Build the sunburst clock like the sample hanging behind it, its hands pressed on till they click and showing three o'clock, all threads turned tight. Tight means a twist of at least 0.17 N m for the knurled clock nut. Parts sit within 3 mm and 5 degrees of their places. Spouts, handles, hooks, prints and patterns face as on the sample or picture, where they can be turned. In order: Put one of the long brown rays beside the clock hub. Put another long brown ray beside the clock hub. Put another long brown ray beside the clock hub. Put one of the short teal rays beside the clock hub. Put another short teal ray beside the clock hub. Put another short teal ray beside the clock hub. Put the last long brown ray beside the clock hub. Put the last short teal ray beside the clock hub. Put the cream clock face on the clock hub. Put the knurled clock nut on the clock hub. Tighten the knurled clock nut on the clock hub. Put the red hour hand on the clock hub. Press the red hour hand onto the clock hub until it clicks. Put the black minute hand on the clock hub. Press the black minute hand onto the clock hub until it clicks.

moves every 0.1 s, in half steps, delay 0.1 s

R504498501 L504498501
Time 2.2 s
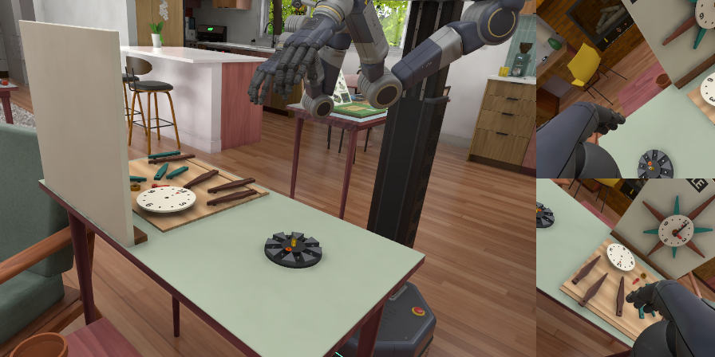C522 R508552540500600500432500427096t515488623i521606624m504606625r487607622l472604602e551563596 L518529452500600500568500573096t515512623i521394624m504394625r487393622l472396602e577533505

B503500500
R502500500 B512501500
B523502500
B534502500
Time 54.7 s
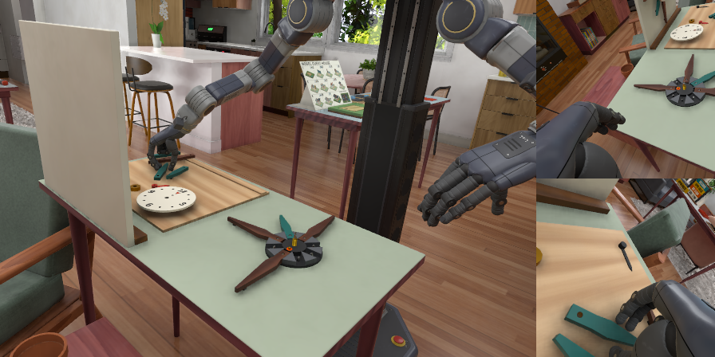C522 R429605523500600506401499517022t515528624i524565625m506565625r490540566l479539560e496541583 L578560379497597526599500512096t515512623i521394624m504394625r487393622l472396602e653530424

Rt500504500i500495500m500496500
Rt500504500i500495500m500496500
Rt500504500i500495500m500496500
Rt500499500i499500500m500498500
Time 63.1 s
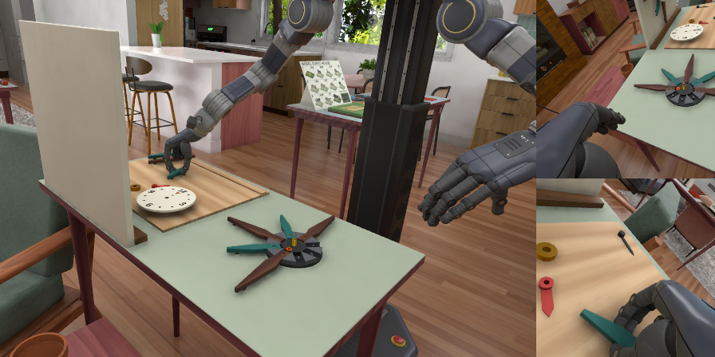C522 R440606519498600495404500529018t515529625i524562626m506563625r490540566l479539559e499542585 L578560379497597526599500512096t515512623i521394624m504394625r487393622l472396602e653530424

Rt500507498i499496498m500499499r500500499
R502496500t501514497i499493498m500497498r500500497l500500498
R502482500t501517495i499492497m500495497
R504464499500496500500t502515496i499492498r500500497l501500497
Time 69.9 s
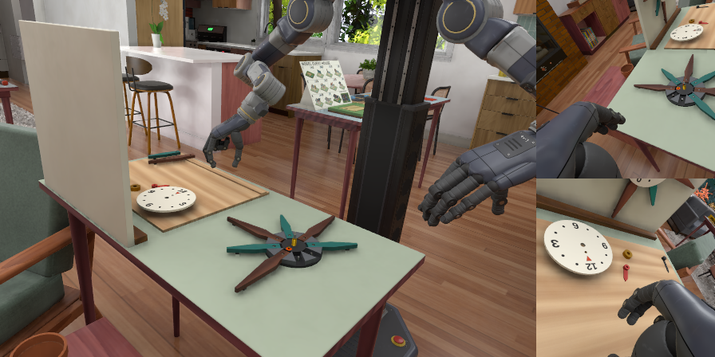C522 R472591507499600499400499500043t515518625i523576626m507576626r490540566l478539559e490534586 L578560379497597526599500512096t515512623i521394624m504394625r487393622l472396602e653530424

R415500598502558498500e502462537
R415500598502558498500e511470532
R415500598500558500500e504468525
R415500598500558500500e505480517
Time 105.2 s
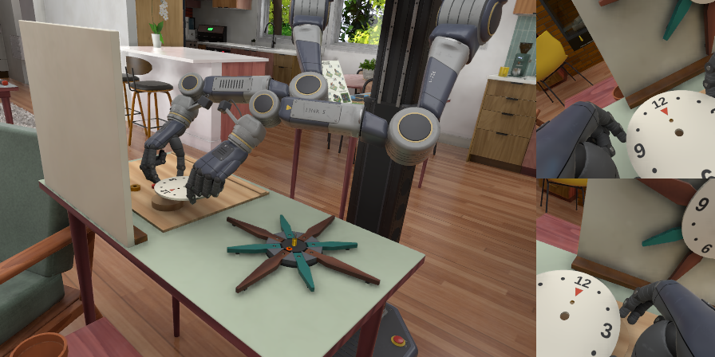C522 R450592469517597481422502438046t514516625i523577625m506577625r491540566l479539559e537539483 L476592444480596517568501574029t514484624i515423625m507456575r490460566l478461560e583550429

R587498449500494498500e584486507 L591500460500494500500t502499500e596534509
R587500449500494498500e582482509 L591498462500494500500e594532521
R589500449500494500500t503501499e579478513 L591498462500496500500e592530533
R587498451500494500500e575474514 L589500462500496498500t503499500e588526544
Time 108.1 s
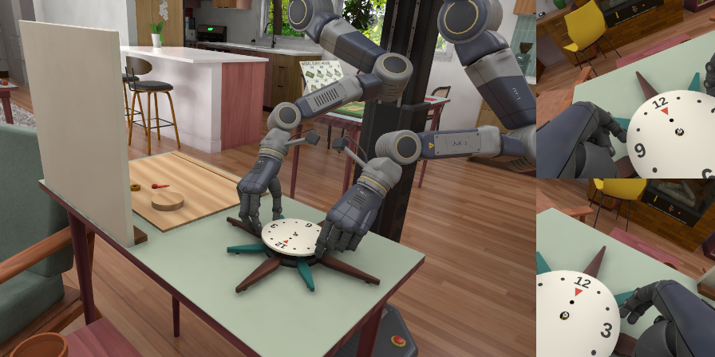C522 R506601436519597485431502427046t515516624i523577626m506577625r491540566l479539559e579526495 L537601414478596515556500583029t515484624i515423625m507456575r490460566l478461560e642551440

R502506500 L497506506
R502508500 L497508506
R502512500t503501501 L497510506
R502516500 L497514506
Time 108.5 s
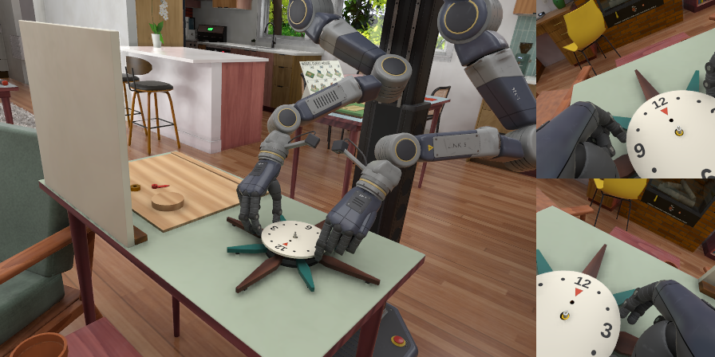C522 R507603436519597485431502427046t515516624i523577626m506577625r491540566l479539559e578527495 L537603414478596515556500583029t515484624i515423625m507456575r490460566l478461560e642551440

R502516500 L497514508
R502512500i501499499 L497510508t502499500
R502506500 L499504506500500500500i501501501
hold
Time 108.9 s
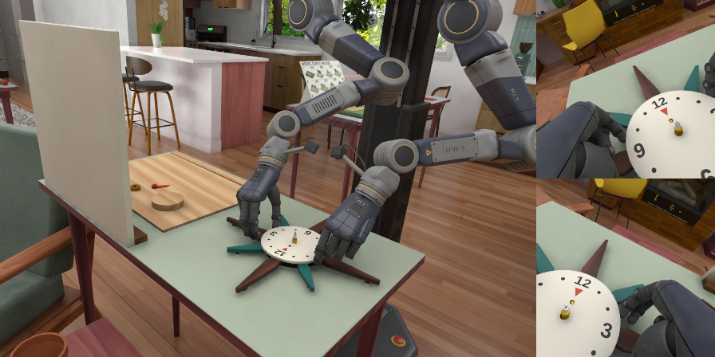C522 R506606436519597485431502427046t515516625i524577625m506577625r491540566l479539559e578529496 L537606414478596515556500583029t515484624i515423625m507456575r490460566l478461560e641552441

Ri500499500 L497498506
hold
Rt502497500i500504501m500504500 Lt503503500i501498500
R498500502 L502498502t503505500i501497499
R493496505t502496500i500504500 L506496501i501496499
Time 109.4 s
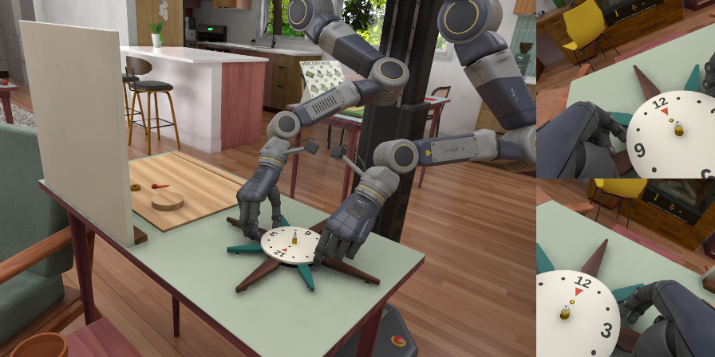C522 R506606436519597485431503427051t515514625i524580626m506580625r491540566l479539559e577529496 L537606414478596515556500583032t516485624i515421626m507456575r490460566l478461560e642552441

R491486509498500500500 L509488497t501504500
R493472507500500502500t500499500 L509476495498502498500t499501500i500499500
R497446504507500509500t499500500e517458484 L511464496488516484500t498500500i499500500
R502426500514500516500t498500500i500499500e529430480 L511458494476528472500t498499500
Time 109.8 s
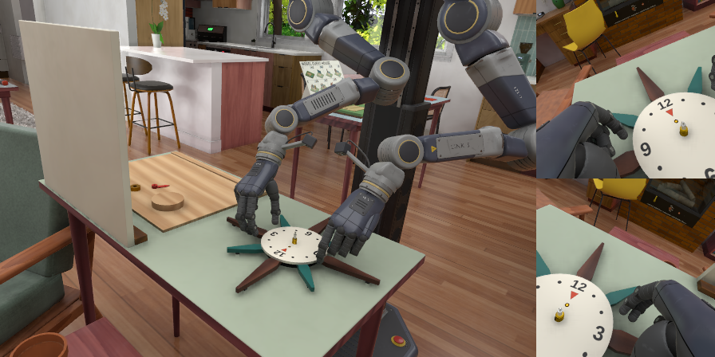C522 R505599437517598487431502427054t517512625i524582625m506581625r491540566l479539559e579525495 L539601413483598512561500579036t516488624i516419625m507456575r490460566l478461560e643549437

R502418500517500521500e533420485 L509466495478528472500
R502420500517500523500e528422490 L507476497483520481500
R502438502512498516500e521440495 L504486501489510490500
R500460502508498511500e511464498
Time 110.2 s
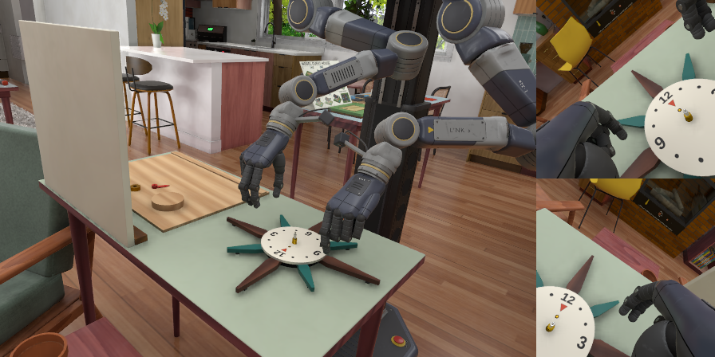C522 R505583436502600498432500427054t515512625i524581625m506581625r491540566l479539559e586510493 L542596411499600500572500569035t515488624i515419625m507456575r490460566l478461560e640545429

R498482502
hold
R500500502
hold
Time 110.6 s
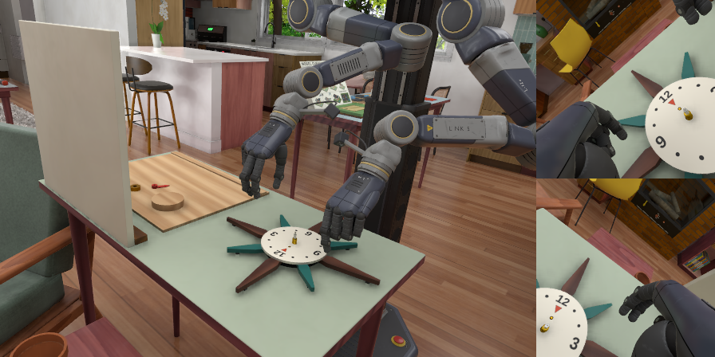C522 R505581436500600500432500427054t515512625i524581625m506581625r491540566l479539559e586508493 L542596411500600500572500569035t515488624i515419625m507456575r490460566l478461560e640545429

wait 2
R499500506 L499500504
L497500506
R499500506
R499500504
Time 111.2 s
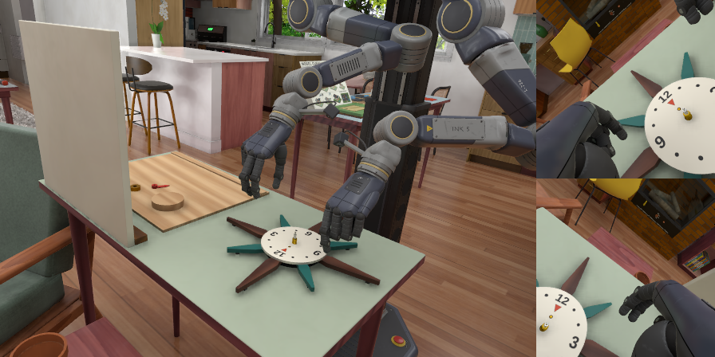C522 R505581437500600500432500427054t515512625i524581625m506581625r491540566l479539559e586508493 L541596412500600500572500569035t515488624i515419625m507456575r490460566l478461560e640546429

hold
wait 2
R498498502
R492498501500498502500
R486496500499498504500
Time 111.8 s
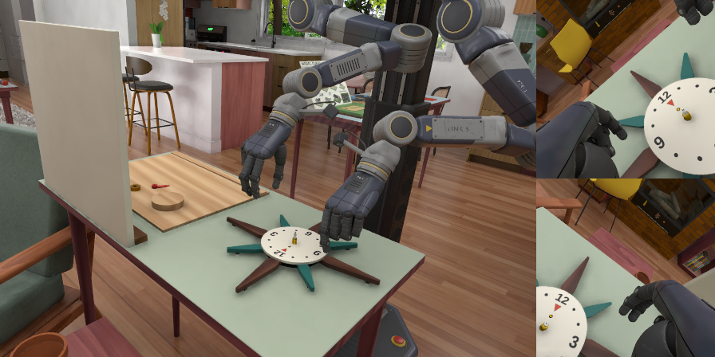C522 R504581437499600500432500427054t515512625i524581625m506581625r491540566l479539559e586509493 L541596411500600500572500569035t515488624i515419625m507456575r490460566l478461560e640545429

R480494499499496504500
R474494498501494506500
R468492497501492508500
R462490496500490510500
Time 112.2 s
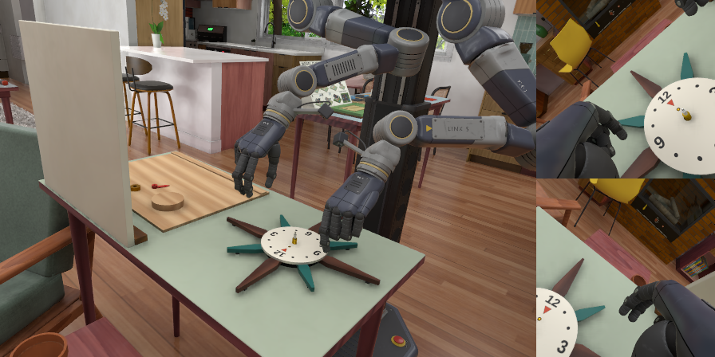C522 R499580436495600500435497424054t515512625i524581625m506581625r491540566l479539559e583512491 L541596411500600500572500569035t515488624i515419625m507456575r490460566l478461560e640545429

R458490497500488512500e477540494
R454488497500486514500e474544496
R452488496502484514500e468544495
R450488498503482517500e464546496
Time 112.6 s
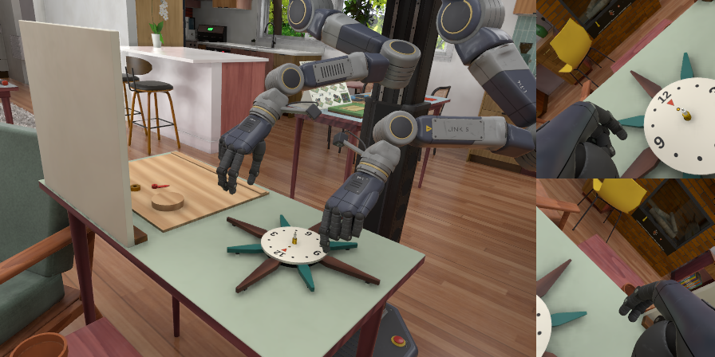C522 R489577434485599500443492418054t515512625i524581625m506581625r491540566l479539559e577521490 L541596411500600500572500569035t515488624i515419625m507456575r490460566l478461560e640546429

R448488498505478519500e462550498
R449488500507474519500e457552501
R451492500507472519500e452554507
R453496503509468522500e450556510
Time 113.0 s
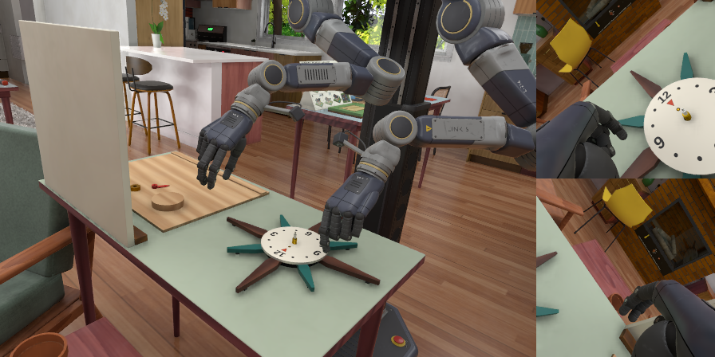C522 R477575434471596501461490409054t515512625i524581625m506581625r491540566l479539559e568532490 L541596411500600500572500569035t515488624i515419625m507456575r490460566l478461560e640545429

R457500505512464524500e449558516
R462506508516462525500e446558524
R468512511519458523500e443558529
R475522516519454521500e442556535
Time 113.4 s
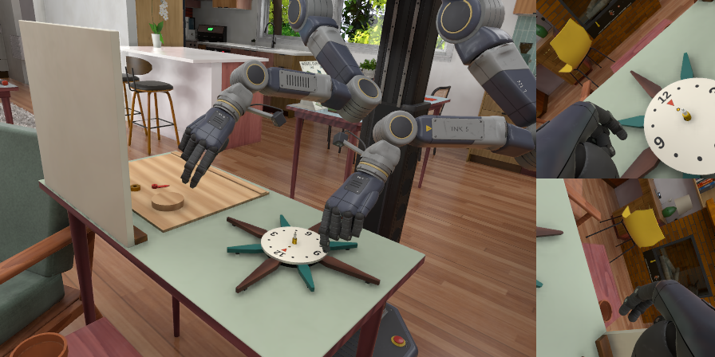C522 R467576434454589501490496401054t515512625i524581625m506581625r491540566l479539559e556545495 L541596411500600500572500569035t515488624i515419625m507456575r490460566l478461560e640546429

R482534523523450520500e442554545
R491544529525446520500e443552554
R503550529522446516500e448548561
R512536504503466509500e455542568
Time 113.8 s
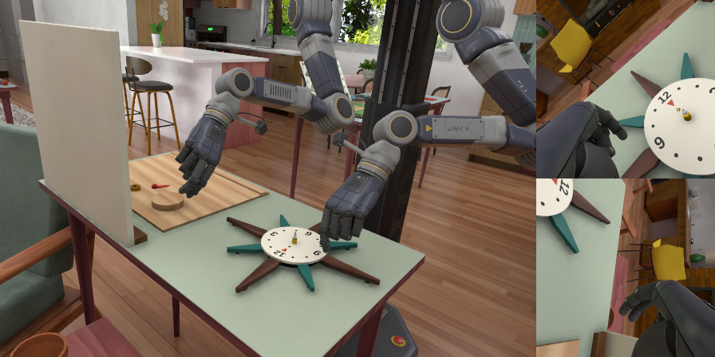C522 R464584439441581496528515405054t515512625i524581625m506581625r491540566l479539559e544557507 L541596411500600500572500569035t515488624i515419625m507456575r490460566l478461560e640546429

R518506460472498500500e467532566
R531480432450522486500e479524557
R542466428440528472500e484518552
R551462433437526462500e484514550
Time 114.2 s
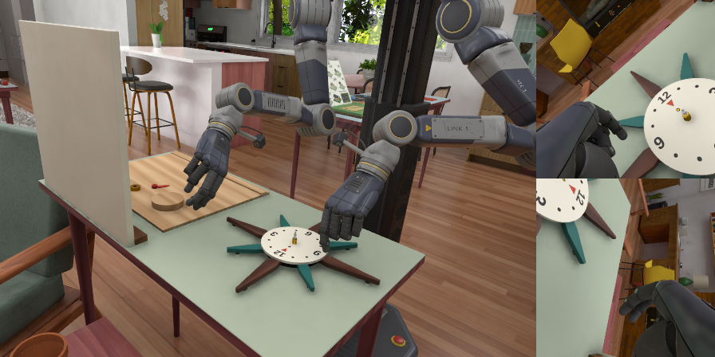C522 R469584429444580478527492404054t515512625i524581625m506581625r491540566l479539559e538563520 L541596412500600500572500569035t515488624i515419625m507456575r490460566l478461560e640546429

R551466447442522454500e481512542
R534476467459516451500e476508524
R517484480475512452500e472504510
R510488489483510455500e473502506
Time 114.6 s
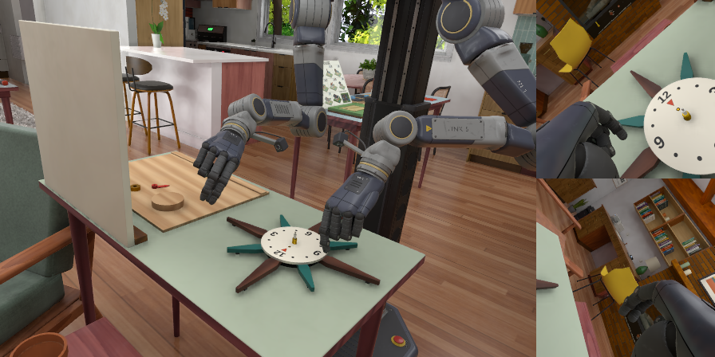C522 R479579418465583456505455411054t515512625i524581625m506581625r491540566l479539559e534564526 L541596412500600500572500569035t515488624i515419625m507456575r490460566l478461560e640546429

R509492493485508455500e473502506
R511496496485506453500e474500508
R512498500488506451500e476500510
R512500502492508450500e476500512
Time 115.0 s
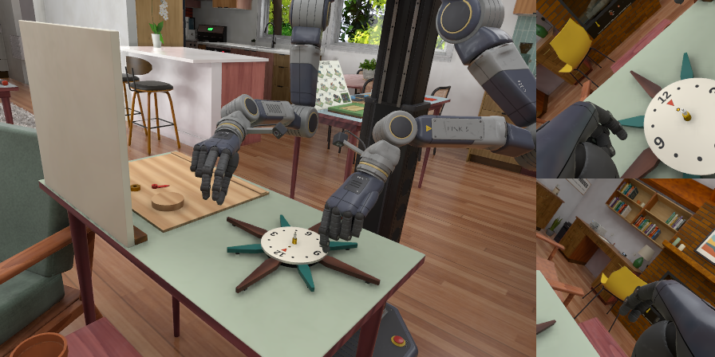C522 R482577415496584447478447418054t515512625i524581625m506581625r491540566l479539559e527565529 L541596411500600500572500569035t515488624i515419625m507456575r490460566l478461560e640545429

R511504506494508450500e477500515
R513504508494508450500e481500517
R513506510494508448500e483502518
R512508512494510448500e483502518
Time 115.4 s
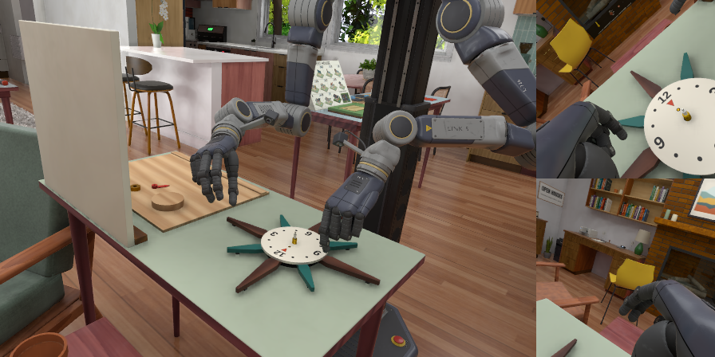C522 R486578416524577441454456423054t515512625i524581625m506581625r491540566l479539559e523565532 L541596411500600500572500569035t515488624i515419625m507456575r490460566l478461560e640546429

R512510514496510449500e485500520
R512510514498510449500e487498518
R512510516500510447500e489500518
R512512516500510447500e491500519
